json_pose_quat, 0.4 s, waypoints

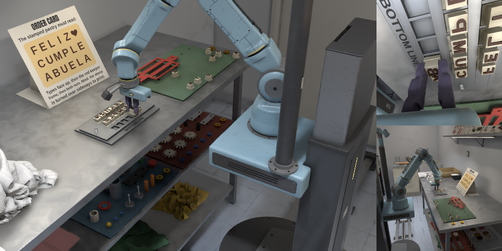R 481 225 892, 0 1 -100, 100 1 0, 17. Base. Camera -457 1304 1739, 46 -70 -55, -84 -54 -1
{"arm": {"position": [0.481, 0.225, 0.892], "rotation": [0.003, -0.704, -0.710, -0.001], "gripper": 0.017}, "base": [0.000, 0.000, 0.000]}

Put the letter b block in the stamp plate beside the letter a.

{"arm": {"position": [0.481, 0.224, 0.889], "rotation": [-0.003, -0.705, -0.709, -0.005], "gripper": 0.010}}
